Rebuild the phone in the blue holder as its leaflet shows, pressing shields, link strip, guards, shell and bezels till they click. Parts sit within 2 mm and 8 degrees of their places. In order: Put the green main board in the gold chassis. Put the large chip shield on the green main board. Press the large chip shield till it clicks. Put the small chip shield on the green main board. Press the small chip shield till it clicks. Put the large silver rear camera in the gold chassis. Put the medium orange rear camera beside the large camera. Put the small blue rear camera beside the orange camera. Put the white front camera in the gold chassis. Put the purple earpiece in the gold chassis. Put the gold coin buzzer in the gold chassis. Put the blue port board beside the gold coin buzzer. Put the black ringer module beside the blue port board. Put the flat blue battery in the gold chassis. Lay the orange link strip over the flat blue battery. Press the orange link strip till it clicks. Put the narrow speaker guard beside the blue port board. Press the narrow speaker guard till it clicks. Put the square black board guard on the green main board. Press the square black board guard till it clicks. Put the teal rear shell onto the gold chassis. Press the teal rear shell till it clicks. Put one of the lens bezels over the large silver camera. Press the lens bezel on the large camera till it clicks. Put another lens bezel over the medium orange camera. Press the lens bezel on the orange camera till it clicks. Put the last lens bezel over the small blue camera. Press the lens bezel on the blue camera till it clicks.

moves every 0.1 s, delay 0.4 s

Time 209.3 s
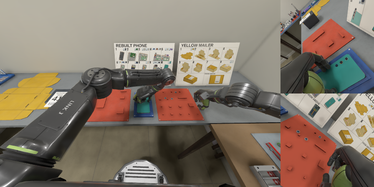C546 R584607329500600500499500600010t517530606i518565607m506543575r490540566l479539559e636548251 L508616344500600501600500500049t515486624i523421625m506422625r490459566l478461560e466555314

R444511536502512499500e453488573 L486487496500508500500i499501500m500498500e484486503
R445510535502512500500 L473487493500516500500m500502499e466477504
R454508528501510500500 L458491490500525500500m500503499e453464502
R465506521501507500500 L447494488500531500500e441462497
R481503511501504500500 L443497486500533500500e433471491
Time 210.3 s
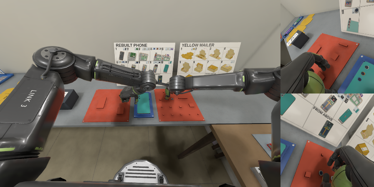C546 R547616354501600501527498596010t517530606i518565607m506543575r490540566l479539559e604540296 L483610337500600501586500449055t515488625i523418626m507418625r490459566l478461560e431535310

L445495487500532501500
L448495487500531500500t500499500
L455496489500527500500
L464496491500522500500
L478497495500513501500
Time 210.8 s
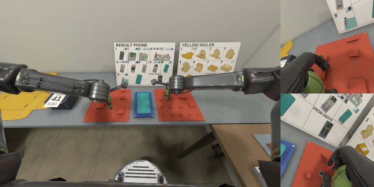C546 R547615354501600502527498596010t517530606i518565607m506543575r490540566l479539559e605540296 L453609330500600500539500408054t515488625i523418626m507419625r490459566l478461560e388536283

hold
hold
L501500499500500500500
hold
hold
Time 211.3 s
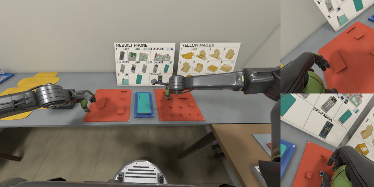C546 R548615354501600502527498596010t517530606i518565607m506543575r490540566l479539559e605540297 L434607327501600500501500400054t515488625i523418626m507419625r490459566l478461560e373547256

hold
hold
hold
R503499500 L502498499
hold
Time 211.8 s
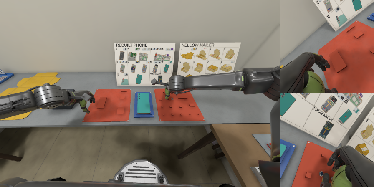C546 R547616354501600502527498596010t517530606i518565607m506543575r490540566l479539559e605540297 L434607326501600500501500400054t515488625i523418626m507419625r490459566l478461560e373547256

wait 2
R500508498
R499516498
R500517498
R500513499
R501508499 L501499499
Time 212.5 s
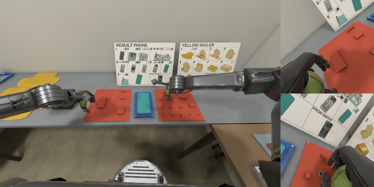C546 R548616354501600502527498596010t517530606i518565607m506543575r490540566l479539559e605541297 L434607326501600500501500400054t515488625i523418626m507419625r490459566l478461560e373547256

R501504499
R501501499
hold
hold
Rt500505500i500495500
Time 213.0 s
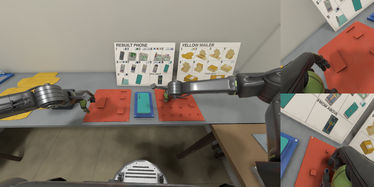C546 R548623354501600502527498596010t517530606i518565607m506543575r490540566l479539559e604545298 L434607326501600500501500400054t515488625i523418626m507419625r490459566l478461560e373547256

hold
hold
Ri500495500
hold
Rt500497500i500495500
Rt500499499i500499499m500500499
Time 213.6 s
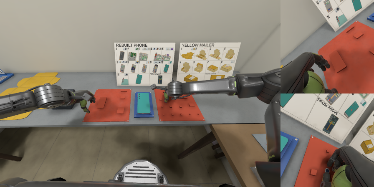C546 R548624354501600502527498596004t517533606i518561608m506543574r490540566l479539559e604545298 L434607326501600500501500400054t515488625i523418626m507419625r490459566l478461560e373547256

Rt500501499i500499499m500500497r500500498l500500498
Ri500498499r500500497
Rm500500497l500500497
Rm500500497r500500498
Rt501502499m500500497r500501498l500501498
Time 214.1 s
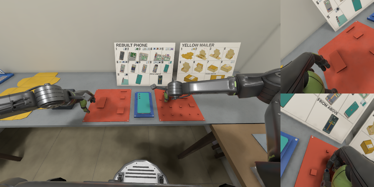C546 R548623354501600502527498596003t517532606i518557608m506543574r490540566l479539559e604545298 L434607326501600500501500400054t515488625i523418626m507419625r490459566l478461560e373547256

hold
R501496499t500502499
R501493499
R500490500
R498489500
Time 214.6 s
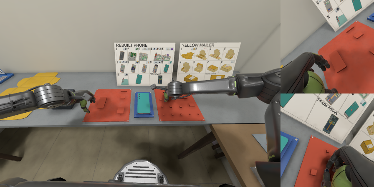C546 R548623354501600502527498596002t518534606i518558608m506544569r490541562l479540556e604545298 L434607326501600500501500400054t515488625i523418626m507419625r490459566l478461560e373547256

R485484501
R469481503501501500500
R452486506501502500500
R439494508500503500500
R434499508500504500500
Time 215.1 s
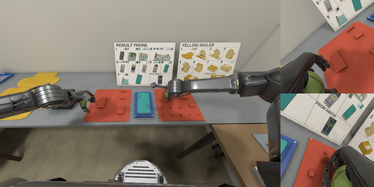C546 R547619354501600502527498596002t517534606i518558608m506544569r490541561l479540555e603542298 L434607326501600500501500400054t515488625i523418626m507419625r490459566l478461560e373547256

R436500508500503500500
R447504506500502500500
R461507504500502501500
R480505501
hold
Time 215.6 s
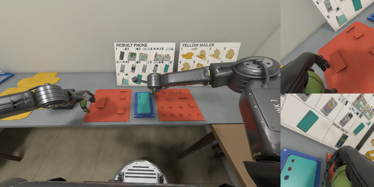C546 R518615358501600502532497595002t517534606i518558608m506544569r490541561l479540555e575543310 L435607326501600500501500400054t515488625i523418626m507419625r490459566l478461560e373546256

R502499500
hold
hold
R500502499
R500504499
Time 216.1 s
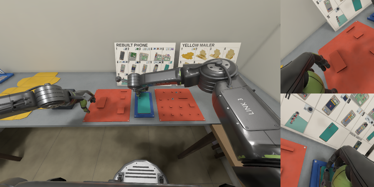C546 R504617360501600502534498594002t517534606i518558608m506544569r490541561l479540555e565546312 L435607326501600500501500400054t515488625i523418626m507419625r490459566l478461560e374546256

R501503499
hold
Ri501496498
hold
Ri501497498
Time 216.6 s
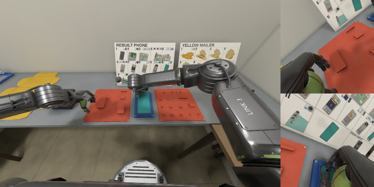C546 R504619360501600502534498594002t517534606i518558608m506544569r490541561l479540555e564547312 L435607326501600500501500400054t515488625i523418626m507419625r490459566l478461560e374546256

Rt500501500i500499500
Rt500499500i499501500
Rt500496501i499504500
Rt500496500
Rt500499500i499504500m500500502r500500502l500500502
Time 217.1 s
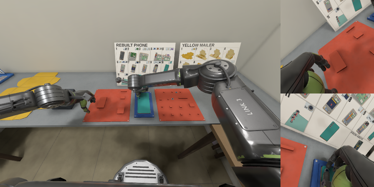C546 R504619360501600502534498594002t517534606i519558608m506544569r490541561l479540555e564547312 L435607326501600500501500400054t515488625i523418626m507419625r490459566l478461560e374546256

Ri500502500r500499503
R501497499m500501503
R501495499m500500502r500500502l500500502
R501492499m500500502r500500502
R501491499m500500502
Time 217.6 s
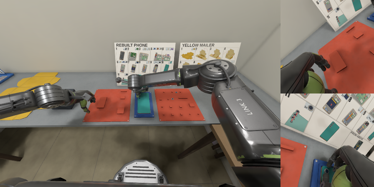C546 R504619360501600502534498594007t517531607i518562608m506543569r490541562l478540556e564547312 L435607326501600500501500400054t515488625i523418626m507419625r490459566l478461560e374546256

Rm500500502
R501497499m500500502l501499501
hold
hold
R501500499501500500500t500505500i500494500
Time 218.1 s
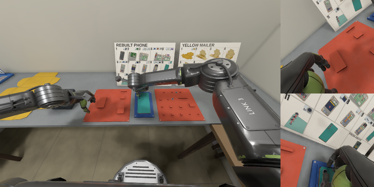C546 R504616360501600502534498594007t517531607i518563608m506544573r490540565l478540559e565545312 L435607326501600500501500400054t515488625i523418626m507419625r490459566l478461560e373546256

R501501499
R501501499
R501501499501500499500i501494499
R501501499i501494499
R501501499t500501500
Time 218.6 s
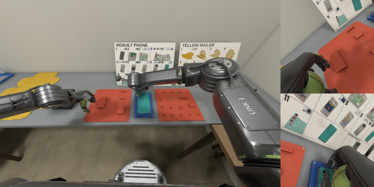C546 R504616360501600503534497594002t517535607i518559609m506543574r491540566l479539560e565545312 L435607326501600500501500400054t515488625i523418626m507419625r490459566l478461560e373546256

R501501499t500502500i500497500
Rt500503500i500498500
R501501499t500504500
R500501500t500505500
R500503500t500501499
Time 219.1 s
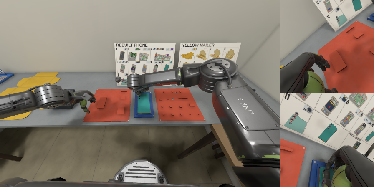C546 R504617360502600503534496594000t517537607i519552608m506543574r491540566l479539560e564546312 L435607326501600500501500400054t515488625i523418626m507419625r490459566l478461560e374546256

R501506499t501502498i501497498m500500498r500500499l500500499
R501506499m500500497r500500497l500500498
R501507498t501505497i501494497m500500497l500500497
R501507498t501508496i501492496m500500497r500500497
R501507498m500500497r500500497l501500497
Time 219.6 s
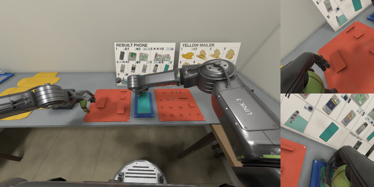C546 R504619360502600504534496594000t517540606i519552608m506543574r491540566l479539559e564547312 L435607326501600500501500400054t515488625i523418626m507419625r490459566l478461560e374546256

Rm500500497
R501507499m500500497r499500497l501501498
Rm500500497r499500497l500501498
Rm500500497l500500498
R501506499l500500498
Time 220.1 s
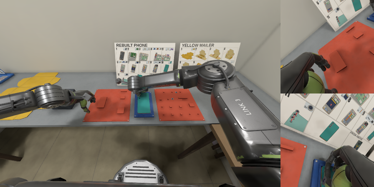C546 R504620361502600504534495594000t517540605i521550606m507544569r491540561l479539555e564547313 L435607327501600500501500400054t515488625i523418626m507419625r490459566l478461560e373546257

R501502499t501503499i499498499m500500501r500500501l500500501
R501497499t501494503i498507501m500500506r500501504l500500502
R501493499t500489502i497514502m500500509r500499504l500499505
R503489498i498514501m500500506r500502505
R516488496i498509501m500500504r500501504l500500503
R531490494r500501503
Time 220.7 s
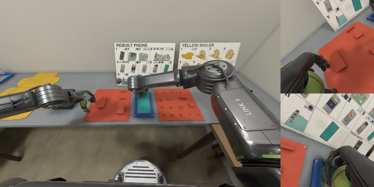C546 R504619361502600504534496594000t517540605i521550606m507544566r490540559l479540553e564547312 L435607327501600500501500400054t515488625i523418626m507419625r490459566l478461560e373546257

R547494493l501500502
R558496492500501501500r500499501
R563498491e553490482
R564499491499501500500e554492477
R562499490e551498474
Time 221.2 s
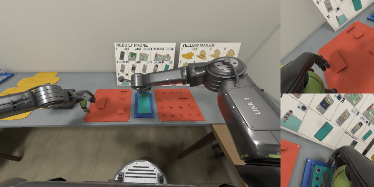C546 R513615359502600504534496594009t517530607i518565608m507543574r490541565l478539558e576543310 L435607326501600500501500400054t515488625i523418626m507419625r490459566l478461560e374546256

R561500491e549499470
R552501492
R538501494
R520500497
R506500499
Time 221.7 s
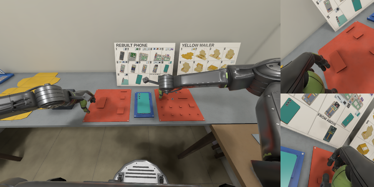C546 R545615354501600503535497594010t517529607i518565608m507543575r490540566l479539560e604540297 L435607326501600500501500400054t515488625i523418626m507419625r490459566l478461560e373547256

hold
R500499499
hold
hold
hold
